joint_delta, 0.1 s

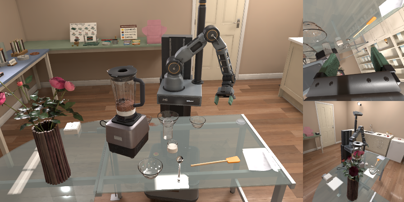R joints -95 41 120 -58 62 -3, 175 336 197, 78 -22 -59, 44 87 25, 84. Torso joints 587. Base. Camera 1635 140 927, -88 -17 -45, -18 98 -3

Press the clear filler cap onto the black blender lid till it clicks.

R457594408487518455500 B500500500
